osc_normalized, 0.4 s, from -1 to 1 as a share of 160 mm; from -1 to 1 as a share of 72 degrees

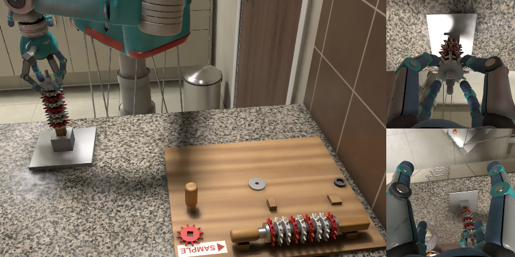R 350 60 1178, 0 0 -100, 0 100 0, 126, tips 0 -73 123, 72 0 123, 0 72 123, -72 0 123. L 449 271 1095, -3 0 -100, 99 10 -3, 49, tips 0 32 123, 31 0 123, 0 -31 124, -31 0 123. Base. Camera 801 1115 1568, -57 -57 -59, -70 71 0

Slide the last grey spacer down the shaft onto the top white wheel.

[0.000, 0.000, 0.000, 0.000, 0.000, 0.000, -1.00, 0.000, 0.000, 0.000, 0.000, 0.000, 0.000, 0.000, 0.000, 0.000, 0.000, 0.000, 0.000, -0.004, 0.004, 0.147, 0.000, 0.000, 0.000, 0.24, 0.000, -0.025, 0.001, -0.024, 0.000, 0.000, 0.000, 0.022, 0.000, 0.022, 0.000, 0.000, 0.000, 0.000, 0.000]
